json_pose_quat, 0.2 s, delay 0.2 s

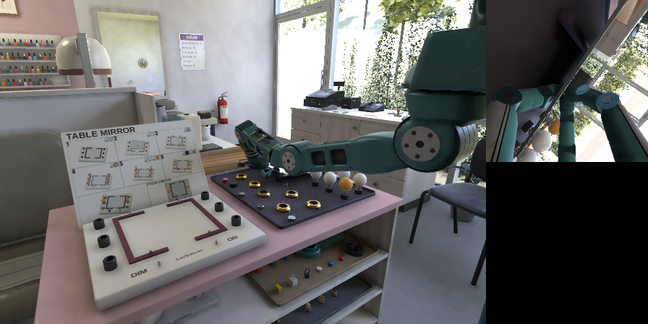R 695 -144 59, 14 -87 -48, 6 -47 88, 2, tips 0 -16 148, 5 3 150, -5 3 150. Base. Camera -144 560 427, 80 -52 -30, -55 -84 -2
{"arm": {"position": [0.695, -0.144, 0.059], "rotation": [0.509, 0.857, 0.062, 0.048], "gripper": 0.002, "thumb": [0.000, -0.016, 0.148], "index": [0.005, 0.003, 0.150], "middle": [-0.005, 0.003, 0.150]}, "base": [0.000, 0.000, 0.000]}

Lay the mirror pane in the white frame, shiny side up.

{"arm": {"position": [0.695, -0.143, 0.097], "rotation": [0.619, 0.782, 0.037, 0.067], "gripper": 0.030, "thumb": [0.000, 0.005, 0.136], "index": [-0.028, -0.016, 0.118], "middle": [0.028, -0.016, 0.118]}}
